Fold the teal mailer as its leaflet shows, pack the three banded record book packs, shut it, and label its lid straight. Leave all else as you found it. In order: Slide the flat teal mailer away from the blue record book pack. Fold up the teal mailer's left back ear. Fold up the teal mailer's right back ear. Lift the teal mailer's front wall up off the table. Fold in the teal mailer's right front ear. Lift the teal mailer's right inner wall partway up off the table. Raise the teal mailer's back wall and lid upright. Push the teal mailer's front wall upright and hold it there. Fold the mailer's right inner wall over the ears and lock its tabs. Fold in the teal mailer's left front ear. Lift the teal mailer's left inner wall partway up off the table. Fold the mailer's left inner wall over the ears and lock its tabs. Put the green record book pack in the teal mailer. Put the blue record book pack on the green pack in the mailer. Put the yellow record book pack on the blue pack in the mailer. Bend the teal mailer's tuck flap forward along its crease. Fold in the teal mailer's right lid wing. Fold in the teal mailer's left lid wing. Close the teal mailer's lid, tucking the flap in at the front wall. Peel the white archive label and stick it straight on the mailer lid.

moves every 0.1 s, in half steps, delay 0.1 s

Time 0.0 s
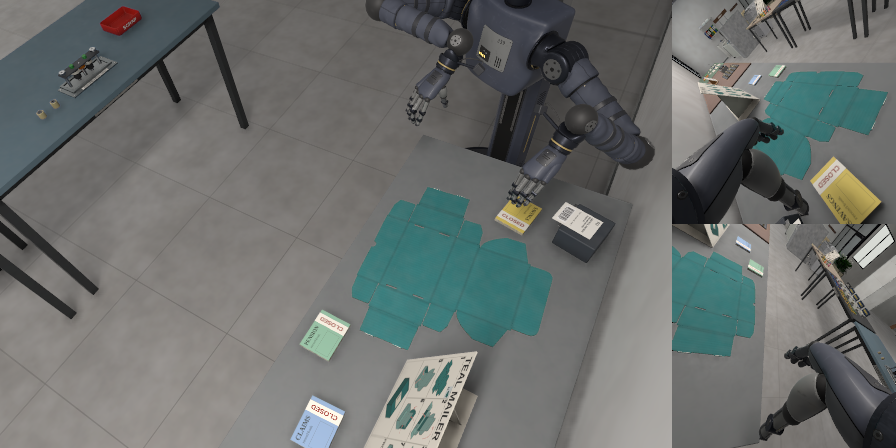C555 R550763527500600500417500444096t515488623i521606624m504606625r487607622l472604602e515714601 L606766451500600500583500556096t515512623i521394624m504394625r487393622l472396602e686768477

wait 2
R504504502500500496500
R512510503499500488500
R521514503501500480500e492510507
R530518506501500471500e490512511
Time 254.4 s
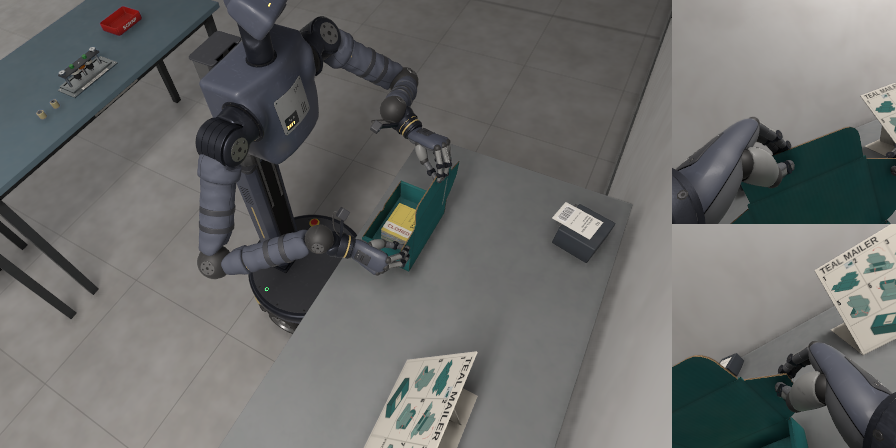C555 R518768409578542546550500414000t516543622i523555624m507557624r490542556l478542551e391774410 L544745448521574436431557544000t516460624i525444625m507448624r490460560l479460554e531759561

L478508514485500477500e469528532
L472512517479500470500l500499498e456536541
L469516518480500468500r499499499e447540541
L470522516480500468500e438544541
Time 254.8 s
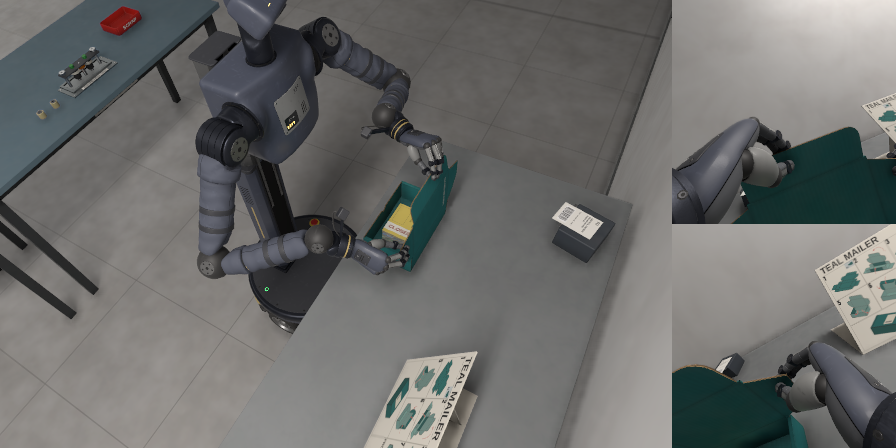C555 R518768410578542546551500414000t515543622i523554624m507557625r490543556l478542551e391774410 L540746451533562429442573536000t516460624i524444625m507448625r490459557l479460552e526764567

L472528515480500468500e430544539
L475536515480500468500t502476489i496516494r500499499l500499499e424544537
Rt505520490i499492497m498484492 L479544512482500469500
L484552510483500472500i496517493m498513492r500499499l500499500
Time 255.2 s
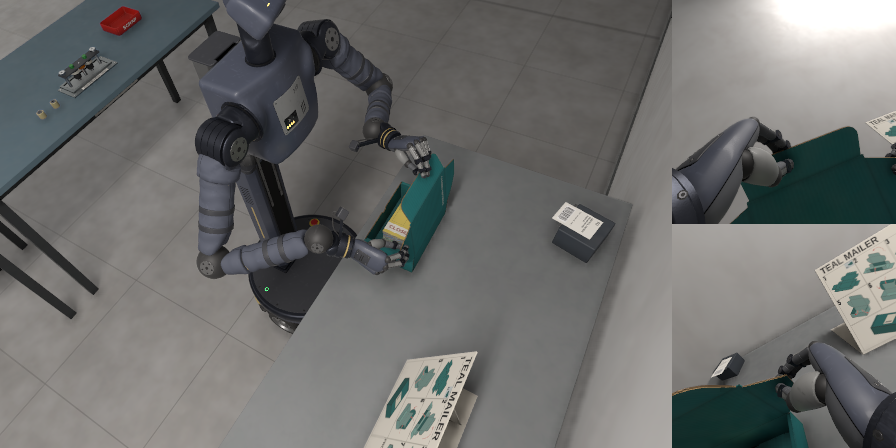C555 R518769410578542546551500414000t514543622i522554624m507558625r490543556l478542551e391774410 L534749454547540421462590523000t516458623i524443626m508446625r490458556l478459551e512773575

L490558506484500474500
L496560503485502477500t502479490m496515491
L498552499486502478500i497514494
L501518498496502494500
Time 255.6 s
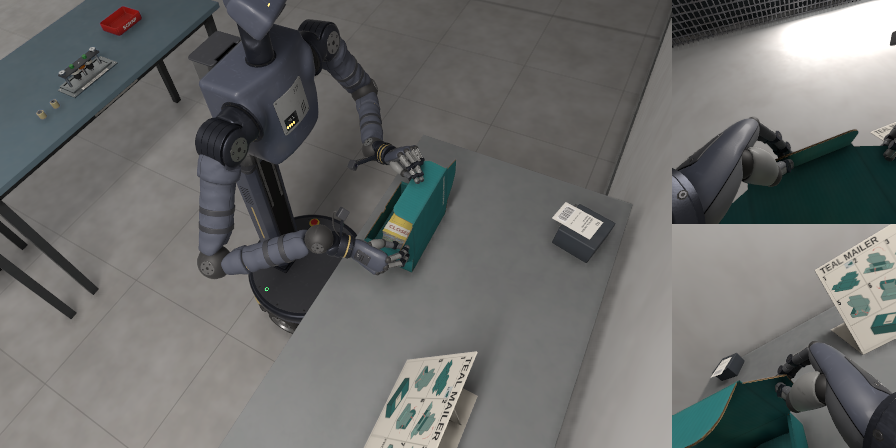C555 R518769409578542546550500414000t515543622i523554624m508557625r490543556l478542551e391774410 L531757456553520418481597512000t515458623i523446625m507445624r490457556l478458551e499779578

L505482498506502510500t503481491i498509496m499512494
L504478500507502512500t502492497i500503499m500505498
L500490500t501500500i500499500m501499500
Rt505520490m497485491 Lt500501500i500498500m500497500
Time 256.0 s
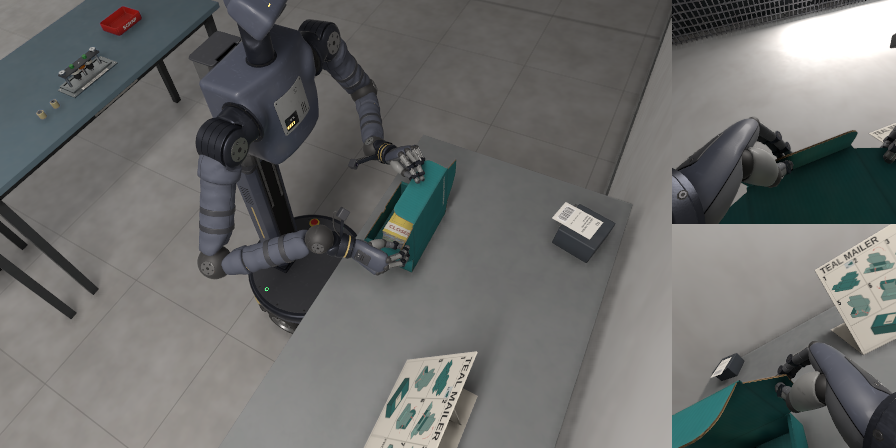C555 R518769409578542546550500414000t515543622i523554624m508557625r490543556l478542551e391774410 L532755455551523417479597513000t514459624i523446625m507446624r490457556l478458551e498779578

Lt500503500i500497500m500496500
Lt500504500i500497500m500496500
Lt500512500i500490499m500489500r500502503l500500502
L500500500i500489499m499489500r500502506l501502505
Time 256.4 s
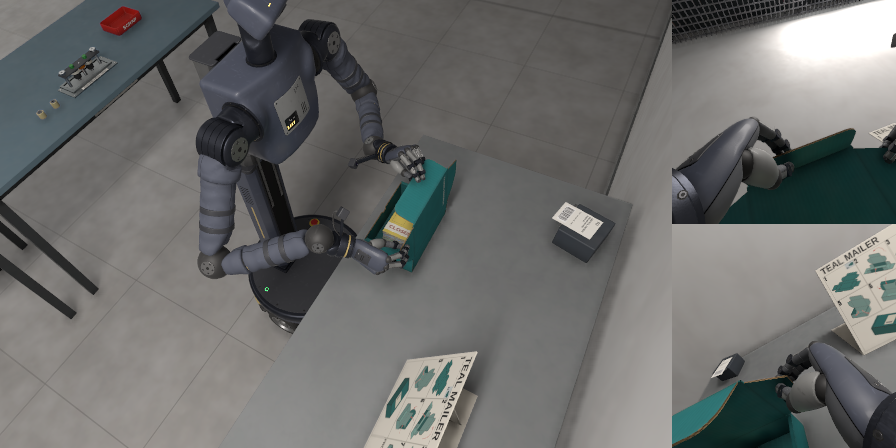C555 R518768410578542546551500414000t514542622i523553624m503557625r490543556l478542551e391774410 L532755455551523417478597513008t514463624i523440625m507440624r490457556l478458551e498779578

Lt501508501i500490500m499493501r500502506l501504506
Li500494500m499499501l501502505
Lm500502500r500500504l500500503
Lt500501500i500501500r500500504l500500502
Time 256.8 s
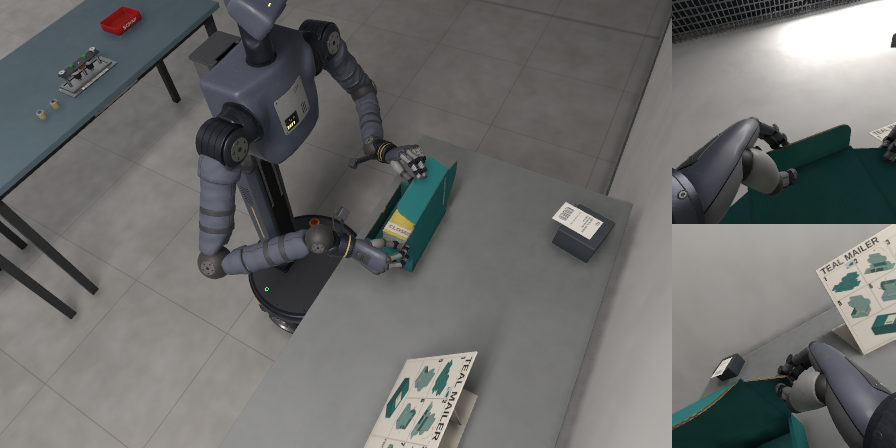C555 R518768410578542546551500414000t515542622i523553624m503557624r490543556l478542551e391774410 L532755455551523417478597514029t515473625i523428625m506430626r490460563l479461557e498779578

Li500504501m500503500r500500505
hold
Li500504500m500503500r500500501l501500501
Li500504499m500503499r500500499
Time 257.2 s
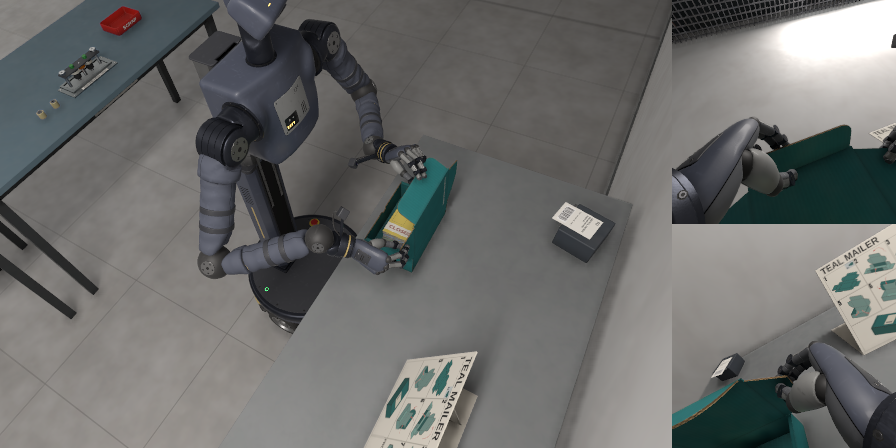C555 R518768410578542546551500414000t515542622i523553624m503557624r490543556l478542551e391774410 L532755455551523417478597513028t515474625i524430626m506431626r490460568l478461559e498779578

Lm500503499r500500498
hold
Li500503500
Lm500502499
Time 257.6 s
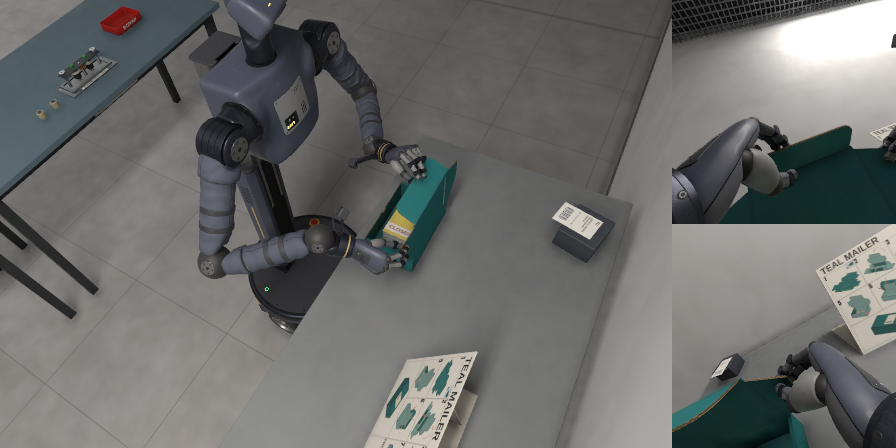C555 R518768410578542546551500414000t515542622i523553624m503557624r490543556l478542551e391774410 L532755455551523417478597513027t515474624i524431625m506433625r490460566l479461560e498779578

L497498501502500501500t500502500i500501500m500500499
L478478518505500509500i500500499m500499499
L459452538506500521500t500502500i500499500m500498500
L476440544504500529500i500499500m500498500
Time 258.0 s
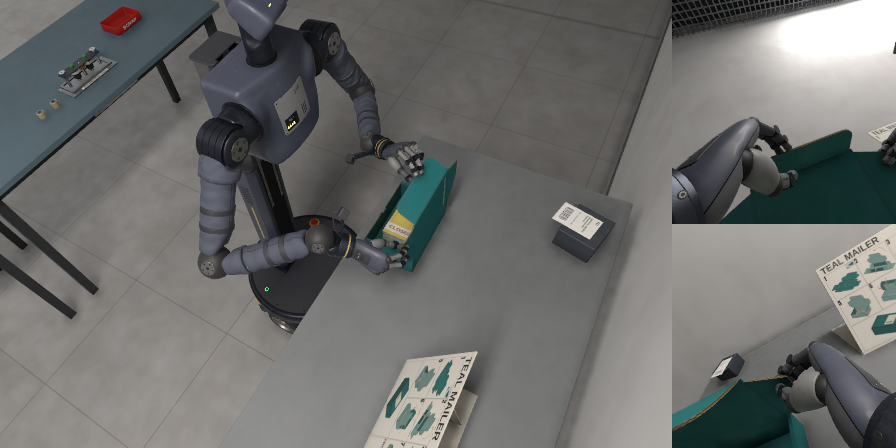C555 R518768409578542546551500414000t515542622i523553624m503557624r490543556l478542551e391774410 L529752458550527418473595516029t515475625i524432625m506432625r490460566l479461560e496779579

L509442536501500534500
L536450526498500537500i500499500
L547454523495502538500m500499501e564462509
L550460520495502538500e567458508
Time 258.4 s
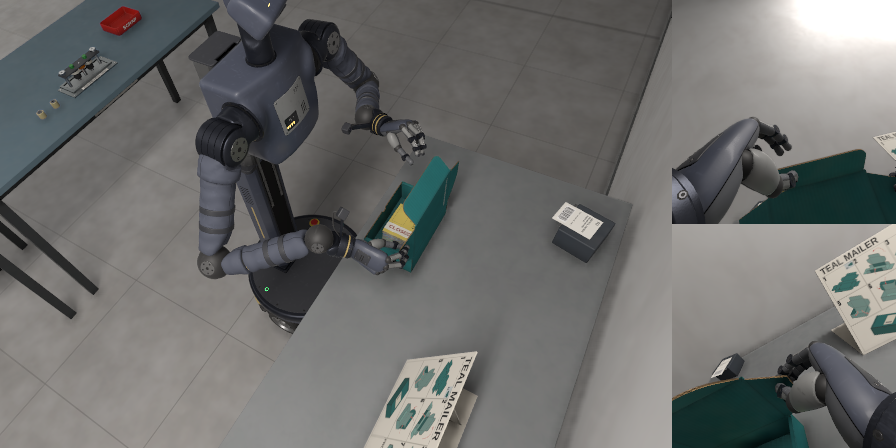C555 R518768409578542546550500414000t515542622i523554624m503556624r490543556l478542551e391774410 L531741465541539417450585515030t515476624i524430625m506431625r490460566l479461560e500776583

L555466516495502538500e562458506
Ri498491496 L554472517494500539500e553458510
L551480523494500539500
L541492529495500538500
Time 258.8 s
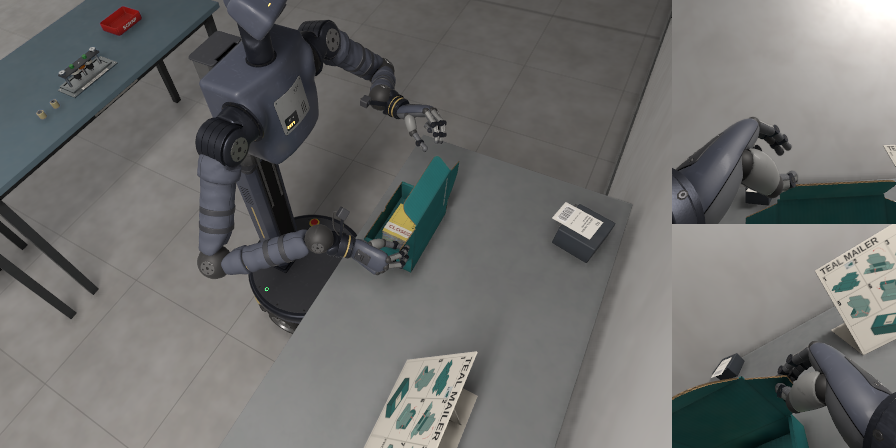C555 R518768409578542546550500414000t515542622i523554624m503556624r490543556l478542551e391774410 L542734469528545415428568512031t515476624i524430625m507430626r490460566l479461560e514766585

L533504536495500538500
L534528535495502538500
L541552529495502538500
L545570526495500538500
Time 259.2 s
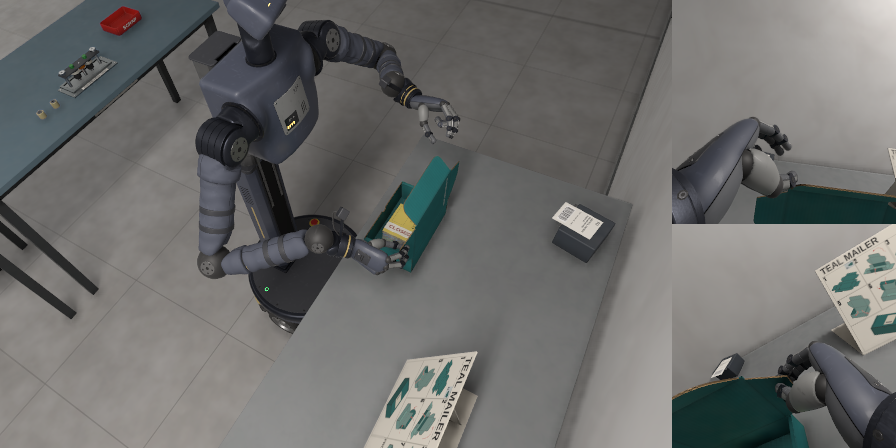C555 R518768409578542546551500414000t515542622i523554624m503556624r490543556l478542551e391774410 L550738477514547413412546511031t515476624i524430625m507430626r490460566l479461560e516758594

L546580525496500536500e482480538
L546586525496500536500e489478532
L545586526495502538500
L545586526495502538500
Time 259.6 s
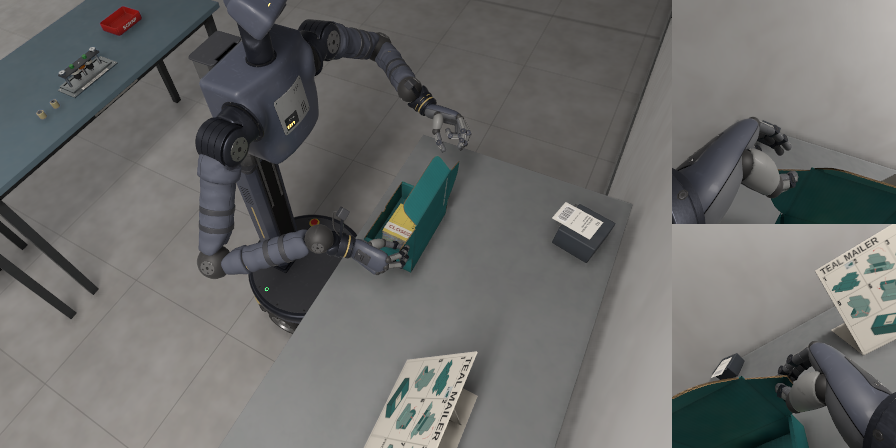C555 R518768409578542546551500414000t515542622i523554624m503556624r490543556l478542551e391774410 L559755482500546411403520510031t515476624i524430625m506430626r490460566l479461560e513753602

L544582524496500536500
L528552516498500523500
L512518508
hold
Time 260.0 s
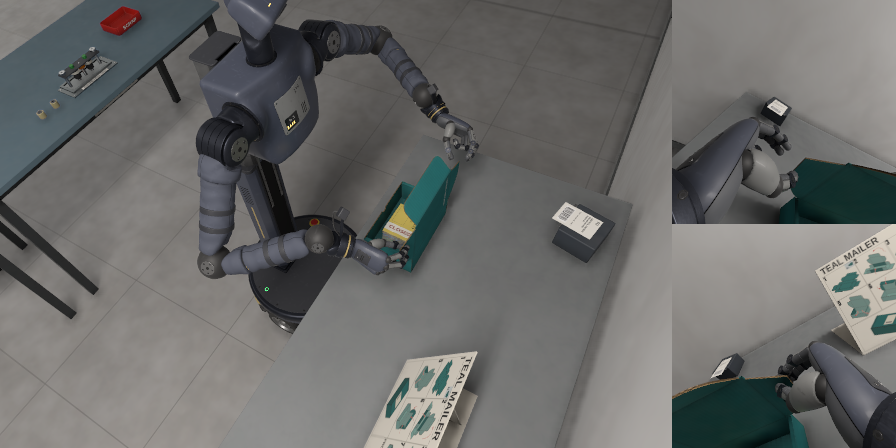C555 R518768409578542546550500414000t515542622i523554624m503556624r490543556l478542551e391774410 L566768486490542410401500511031t515476624i524430625m506430626r490460566l479461560e514749605

hold
hold
hold
L499500497
Rt505520491i498490495m502485492
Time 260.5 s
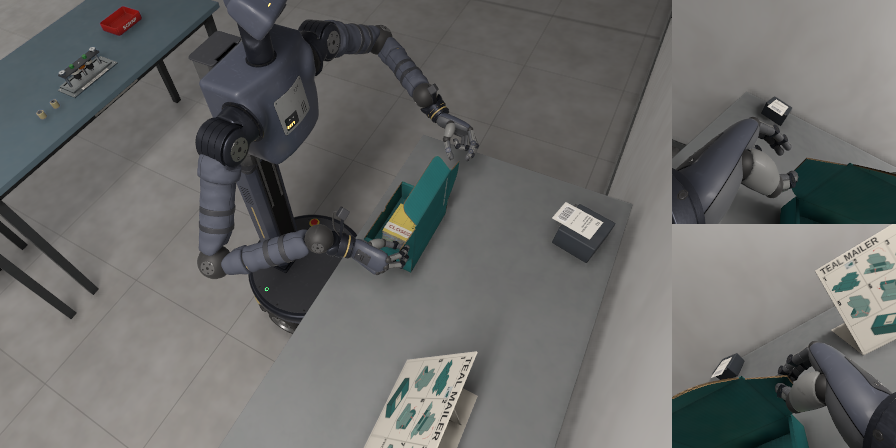C555 R518768409578542546550500414000t515542622i523554624m503556624r490543556l478542551e391774410 L566768486490542410401500511031t515476624i524430625m506430626r490460566l479461560e514749606

L501500498
Rt504520491m500487493
Rm497490495 L500500500
hold
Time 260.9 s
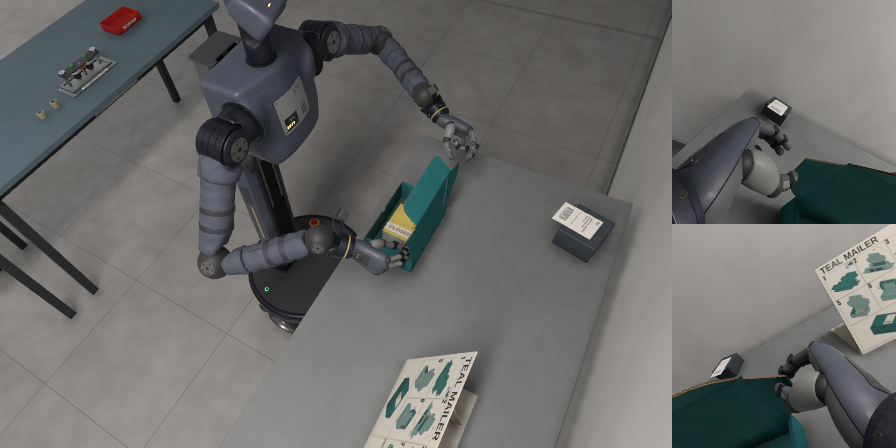C555 R518769409578542546550500414000t516542622i522554624m508556624r490543556l478542551e391774410 L566768486490542410401500511031t515476624i524430625m506430626r490460566l479461560e514749605

Rm498488494 L495500491t500497499i500502499m500502499
L487500472500498500500t501487497i499506499m500507498r500500498l500500498
L480500455t500495500i500504500m500505500r500499500l500499500
Ri499490496m500486493 L478500449500498500500i500503501m500504501r500500501l500500501
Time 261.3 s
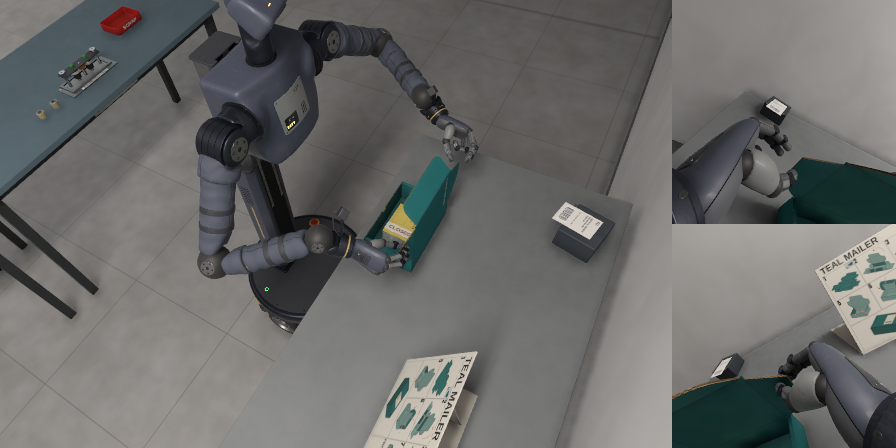C555 R518768409578542546550500414000t515543622i522554624m505556624r490543556l478542551e391774410 L565768483491542410401500510024t515472623i524433625m506433625r490460566l479461559e514752603

L483498458500498500500i500499500m500500501r500500501l500500501
L490500480t501488496i499506498m499507497r500500498l500500499
Lt500497499i500502499m500503499r500500499l500500499
Ri498489495m499487493 L501500503t501490497i499506499m500506498r500500498l500500498
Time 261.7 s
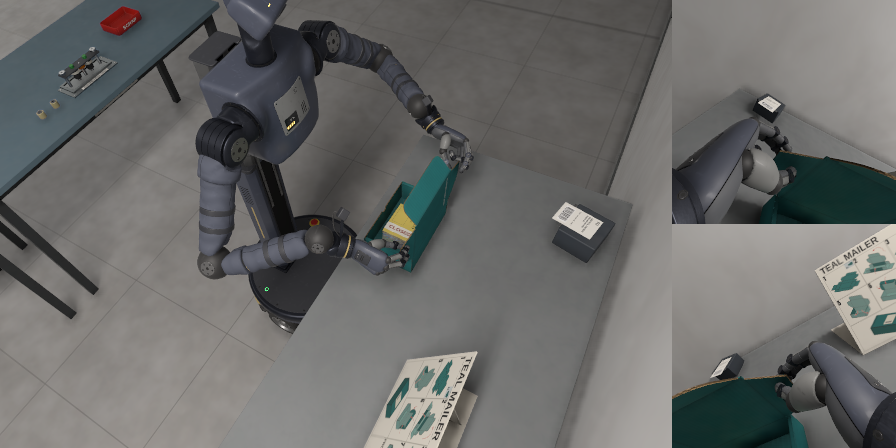C555 R518768409578542546550500414000t516543622i523554624m507556624r490543556l478542551e391774410 L561768475492542410400500509016t515467623i523436625m506437625r490460566l479461559e513760595

Lt499503502i501500501m500502501r500500501l500500501
Li501501501
Ri497489495m497489494 Lt499503502i501501501m500502501
Lt500498501i500503501m500503501
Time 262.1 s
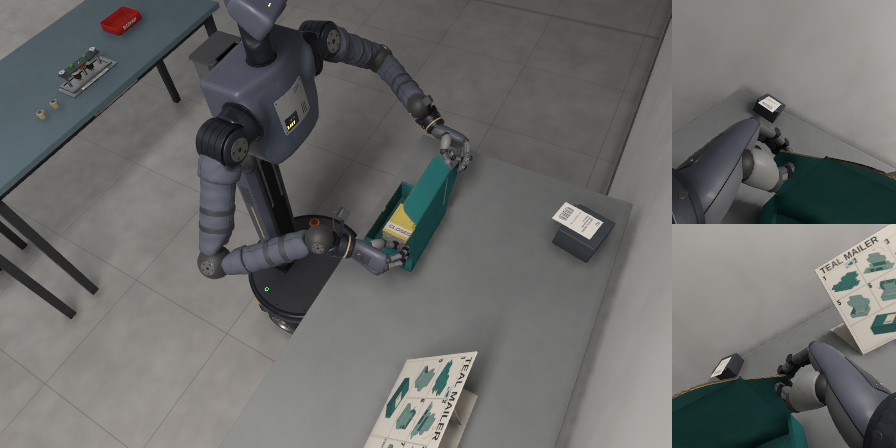C555 R518769409578542546550500414000t516542622i524554624m509556624r490543556l478542551e391774410 L561768475492542410400500509009t515465623i524439625m506442624r490460566l478461559e513760595

Lt500496500i500504500m500504500
Rt504520490m498487493 Lt500496500i500505500m500505500
Lt500496500i500506500m500501500
Lt500501500i500505500
